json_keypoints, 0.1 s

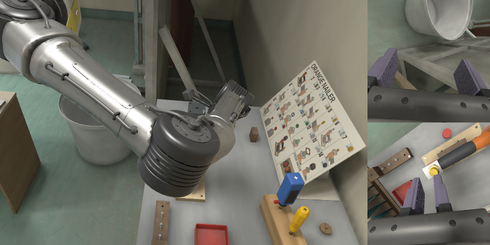R 421 -214 282, -31 18 -93, 50 87 0, 19. L 162 236 -11, -25 65 -72, 38 75 54, 94. Base. Camera 235 -800 891, 16 72 -67, 99 -15 8
{"right": {"points": [458.5, -236.2, 394.1, 411.3, -231.2, 282.1, 430.7, -197.3, 282.3]}, "left": {"points": [191.1, 158.4, 75.9, 183.1, 278.7, 20.1, 140.2, 193.1, -41.8]}, "base": [0.0, 0.0, 0.000]}

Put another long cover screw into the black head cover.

{"right": {"points": [428.7, -251.9, 384.7, 384.8, -256.4, 270.4, 406.8, -212.6, 270.8]}, "left": {"points": [190.8, 158.3, 75.8, 182.7, 278.6, 20.1, 139.9, 193.0, -41.8]}}
